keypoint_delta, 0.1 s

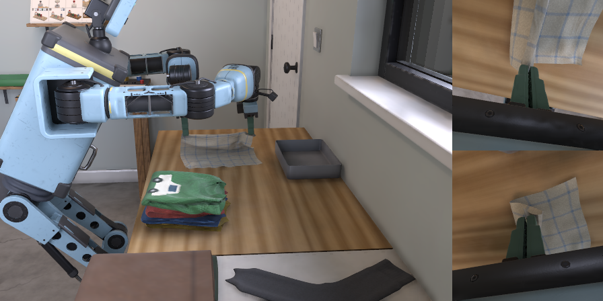R 88 503 1506, 7 99 12, 5 12 -99, 2. L -146 501 1488, 4 100 8, 4 8 -100, 2. Base. Camera 602, 0 36 93, 100 0 0

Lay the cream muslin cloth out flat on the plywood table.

R501501497500499504500501496 L501501497500500496500500504 B500500500
